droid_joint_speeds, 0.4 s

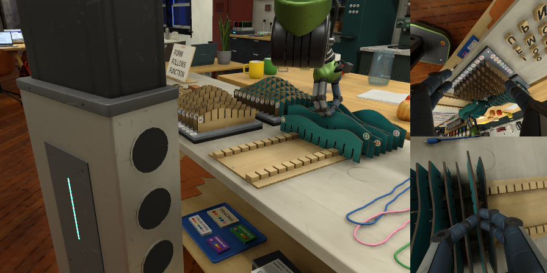R joints -20 16 79 -33 -84 -145, 539 -135 105, -28 -25 -93, -90 39 17, 0, tips 0 -7 144, 12 7 146, -12 7 146. L joints 68 -5 118 51 -88 147, 338 485 209, 30 -31 -90, 93 31 20, 94, tips 0 56 146, 12 -55 147, -12 -55 146. Torso joints 816. Base. Camera -376 -434 381, 72 60 -36, 64 -77 -1

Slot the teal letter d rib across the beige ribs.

[0.00, 0.00, 0.07, 0.00, -0.06, -0.04, 1.00, 0.000, 0.000, 0.000, 0.000, 0.000, 0.000, 0.000, 0.000, 0.000, 0.00, 0.00, 0.00, 0.00, 0.00, 0.00, 0.25, 0.000, 0.000, 0.000, 0.000, 0.000, 0.000, 0.000, 0.000, 0.000, 0.000, 0.000, 0.000, 0.000]
